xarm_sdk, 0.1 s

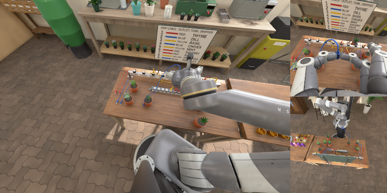R 389 249 473, 74 36 -57, 47 -88 6, 6, tips 0 -17 158, 30 95 176, 0 12 160, -30 94 176. Base. Head 35 61. Camera -7 194 859, 40 28 -87, 57 -82 0
arm.set_servo_cartesian([389.4, 248.6, 472.9, 174.1, -55.2, 32.8])
arm.set_gripper_position(35)
arm.move_thumb(0.0, -17.4, 158.5)
arm.move_index(30.3, 95.0, 176.3)
arm.move_middle(0.0, 12.2, 160.0)
arm.move_ring(-30.3, 94.4, 176.2)
base.move(0.0, 0.0, 0.0)
head.move(35.1, 60.8)

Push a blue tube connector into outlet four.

arm.set_servo_cartesian([391.4, 275.6, 439.6, 173.4, -57.5, 27.4])
arm.set_gripper_position(0)
arm.move_thumb(0.0, -2.1, 148.7)
arm.move_index(30.3, 94.7, 176.5)
arm.move_middle(0.0, -11.2, 144.5)
base.move(0.1, 0.0, 0.0)
